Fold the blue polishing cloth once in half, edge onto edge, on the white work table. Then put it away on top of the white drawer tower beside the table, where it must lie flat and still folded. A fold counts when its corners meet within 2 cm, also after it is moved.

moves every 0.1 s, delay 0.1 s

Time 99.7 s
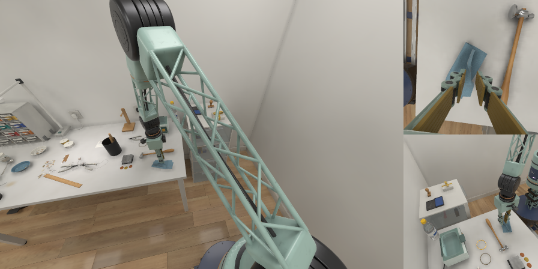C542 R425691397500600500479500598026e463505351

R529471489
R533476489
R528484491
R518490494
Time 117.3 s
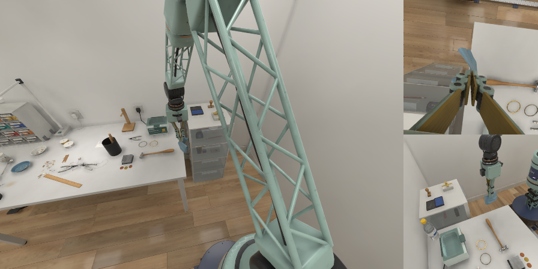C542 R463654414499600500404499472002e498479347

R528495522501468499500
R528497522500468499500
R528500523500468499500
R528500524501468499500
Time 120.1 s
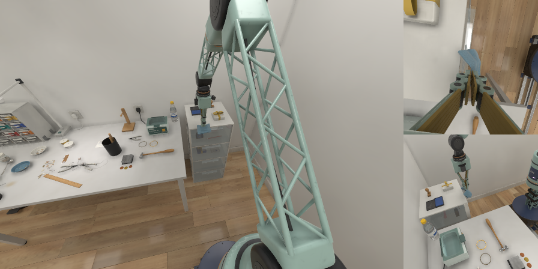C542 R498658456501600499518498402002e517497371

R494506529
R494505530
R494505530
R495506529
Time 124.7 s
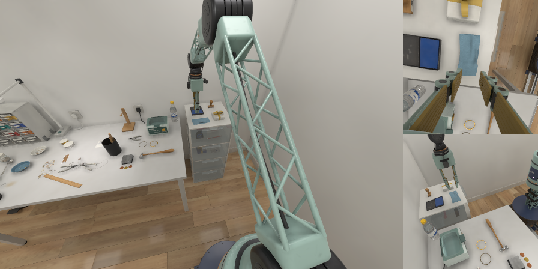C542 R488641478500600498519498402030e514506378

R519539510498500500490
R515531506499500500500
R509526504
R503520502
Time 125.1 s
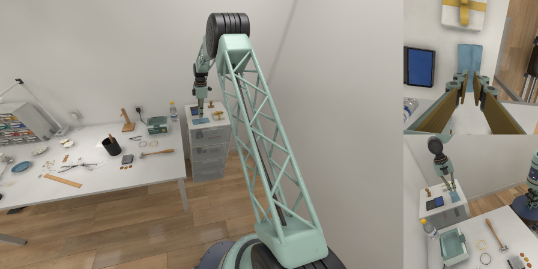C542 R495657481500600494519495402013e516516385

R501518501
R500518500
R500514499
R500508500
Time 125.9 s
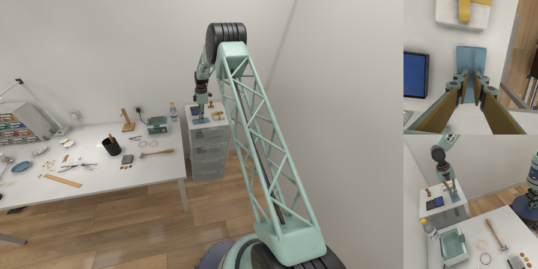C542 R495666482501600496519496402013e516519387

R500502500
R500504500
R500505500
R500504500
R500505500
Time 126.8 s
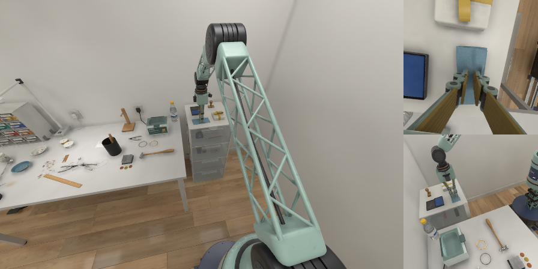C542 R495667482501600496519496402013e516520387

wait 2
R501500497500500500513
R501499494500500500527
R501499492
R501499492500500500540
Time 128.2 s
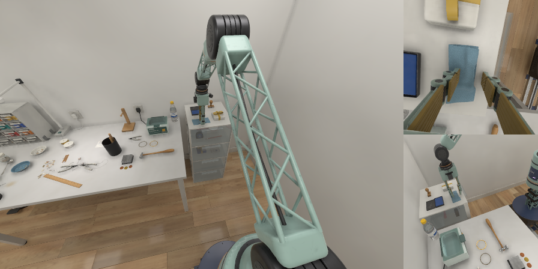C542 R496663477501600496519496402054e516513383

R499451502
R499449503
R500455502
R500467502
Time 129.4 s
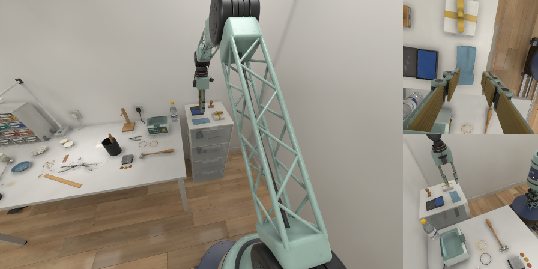C542 R496637478501600496519496402055e518503376

hold
hold
hold
hold
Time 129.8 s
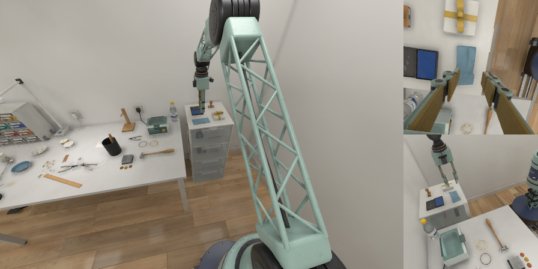C542 R496637478501600496519496402055e518503376

done
